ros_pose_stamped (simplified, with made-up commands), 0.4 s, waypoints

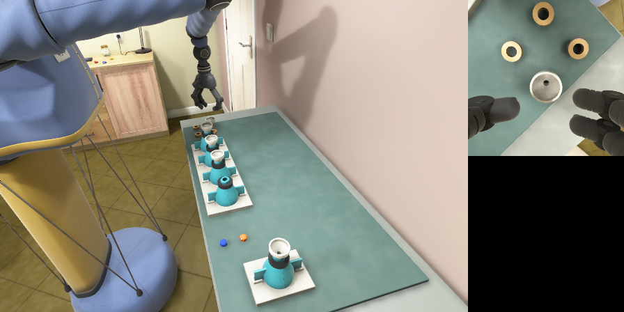R 585 260 112, 0 -1 -100, -70 71 -1, 52, tips 0 -38 162, 15 36 163, -15 36 163. Base. Camera 551 -953 668, 9 81 -58, 99 -16 -6
pose: {position: {x: 0.5850, y: 0.2601, z: 0.1119}, orientation: {x: 0.381, y: -0.925, z: 0.007, w: 0.002}}
gripper: {position: 0.0516}
thumb: {thumb_x: 0.0000, thumb_y: -0.0381, thumb_z: 0.1617}
index: {index_x: 0.0152, index_y: 0.0360, index_z: 0.1626}
middle: {middle_x: -0.0152, middle_y: 0.0359, middle_z: 0.1626}
base: {forward: 0.0000, left: 0.0000, turn_left: 0.000}

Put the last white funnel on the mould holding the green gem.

pose: {position: {x: 0.5850, y: 0.2577, z: 0.0606}, orientation: {x: 0.385, y: -0.923, z: 0.004, w: -0.002}}
gripper: {position: 0.0519}
thumb: {thumb_x: 0.0000, thumb_y: -0.0386, thumb_z: 0.1614}
index: {index_x: 0.0152, index_y: 0.0362, index_z: 0.1627}
middle: {middle_x: -0.0152, middle_y: 0.0360, middle_z: 0.1623}
base: {forward: 0.0000, left: 0.0001, turn_left: 0.000}
